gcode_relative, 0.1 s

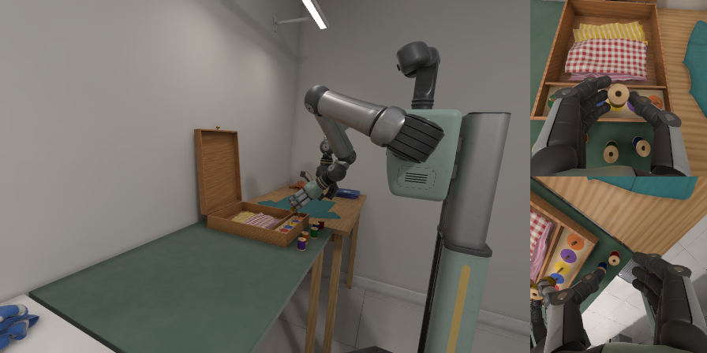R 402 -184 160, 0 1 -100, -74 -68 -1, 39, tips 0 -30 145, 23 28 146, 0 28 146, -23 28 146. L 488 -36 135, 71 0 -70, -1 -100 -1, 27, tips 0 22 145, 23 -19 146, 0 -22 147, -23 -19 146. Base. Camera 101 1031 437, 45 -88 -16, -88 -46 5

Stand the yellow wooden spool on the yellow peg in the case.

T1 G91 G1 X0.0 Y0.0 Z0.0 A0.0 B0.0 C0.0 S39.7
T2 G91 G1 X-0.1 Y-0.1 Z-5.4 A0.0 B0.0 C0.0 S23.5
